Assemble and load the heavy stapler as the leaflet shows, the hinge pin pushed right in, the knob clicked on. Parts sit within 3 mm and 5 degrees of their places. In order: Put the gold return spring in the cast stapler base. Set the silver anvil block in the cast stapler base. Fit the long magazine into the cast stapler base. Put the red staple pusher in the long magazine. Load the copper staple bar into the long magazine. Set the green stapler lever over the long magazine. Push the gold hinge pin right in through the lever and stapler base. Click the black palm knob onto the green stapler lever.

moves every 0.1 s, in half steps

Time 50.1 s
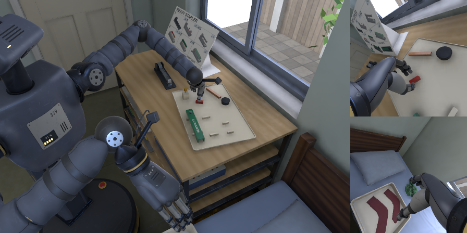C544 R490642328500600500584500446096t515488623i521606624m504606625r487607622l472604602e407626301 L523709507500600500480500402027t515474625i523432626m506432626r490460566l479461560e457628524

L500526500t500494500i500506500m501506500
L500524500t500494500i500506500m500506500
L500516500t500494500i500506500m500506500
L500510500t500494500i500506500m500506500
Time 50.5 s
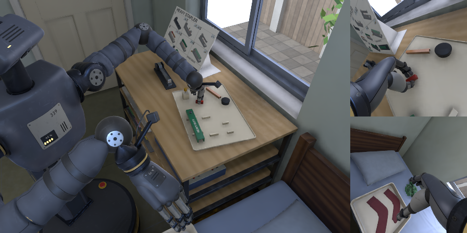C544 R490642328500600500584500446096t515488623i521606624m504606625r487607622l472604602e407626301 L523713507500600500480500402014t515468625i524438626m506438626r490460566l479461560e458631524

Lt500494500i500506500m500506500
Lt500498499i500506499m500506499
L498500499500502500500t500494498i500502499m500502499l500500499
Lt501489496i499504498m499504497r500499498l500500498
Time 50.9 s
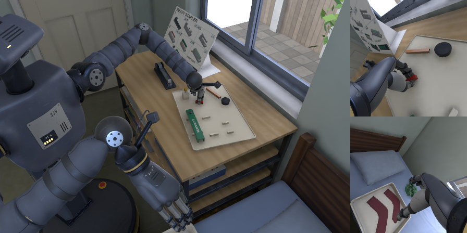C544 R490642328500600500584500446096t515488623i521606624m504606625r487607622l472604602e407626301 L523713507500600500479500402009t515466625i524442626m507442626r490460566l478461559e458631524

Lt502484495i499504498m499504497r500500497l501500497
Li499505498m499505497
Lt501487496i499506498r500500497l501499497
Lm500506497r500500497
Ll501500498
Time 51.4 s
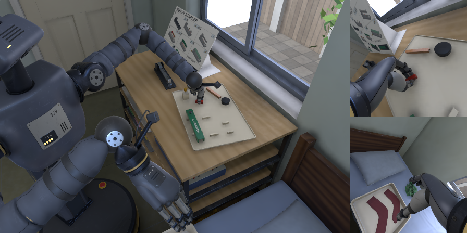C544 R490642328500600500584500446096t515488623i521606624m504606625r487607622l472604602e407626301 L523713507500600500479500402008t515464625i524441626m506441625r490460562l479460556e458631524

Lr500500497l500500498
hold
L500494500r500499497l500500498
L500486500
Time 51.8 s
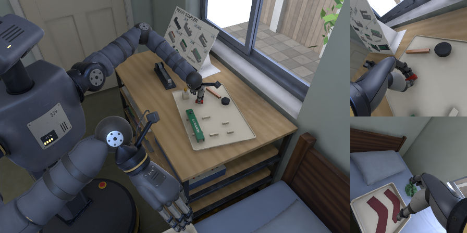C544 R490642328500600500584500446096t515488623i521606624m504606625r487607622l472604602e407626301 L523713507500600500479500402008t515464625i524442625m506441625r490460558l479460553e458630524

L499472502l500499498
L494460508500502500500r499499498
L483450523500510500500
L471444539500518500500
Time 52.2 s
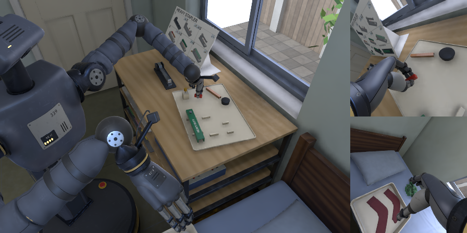C544 R490642328500600500584500446096t515488623i521606624m504606625r487607622l472604602e407626301 L521704510500600500474500403008t515464625i524442625m506441625r490459556l478459552e455622524

L454442560500526500500m500506498r500498499l500499499
L440446576500530500500
L433456586500534500500
L432470590500538500500
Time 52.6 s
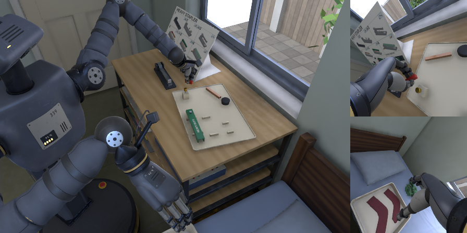C544 R490642327500600500584500446096t515488623i521606624m504606625r487607622l472604602e407626301 L508694527500600500452500412008t515464625i524442625m507441626r490457556l478458551e437598523

L430484593500540500500
L428494597500540500500
L427500596500540500500
L427502596500540500500
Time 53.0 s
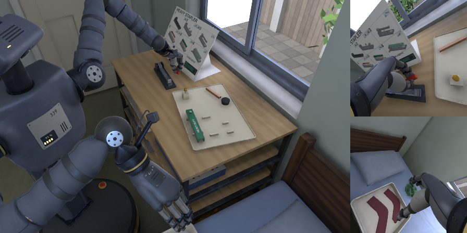C544 R490642328500600500584500446096t515488623i521606624m504606625r487607622l472604602e407626301 L492693547500600500428500431008t515464625i524442625m507441626r490457556l478458551e419589521

L428508597500540500500
L432514594500540500500
L435522587500538500500
L442530577500532500500
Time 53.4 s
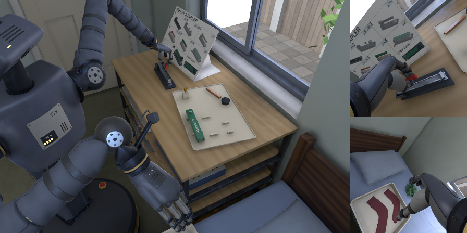C544 R490642327500600500584500446096t515488623i521606624m504606625r487607622l472604602e407626301 L479696565500600500413500451008t515464625i524442625m507441626r490457556l478458551e421587519

L456534557500524500500
L472532537500516500500e491538529
L487524518500508500500e490528522
L496516505e495516511
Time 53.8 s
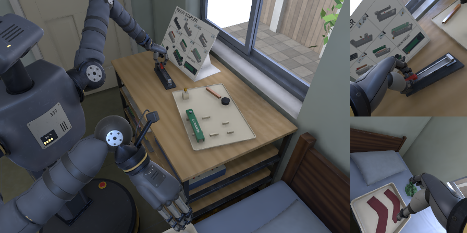C544 R490642328500600500584500446096t515488623i521606624m504606625r487607622l472604602e407626301 L472703574500600500407500463008t515464625i524442625m507441626r490457556l478458551e420594525

L500508500
hold
L500502500
hold
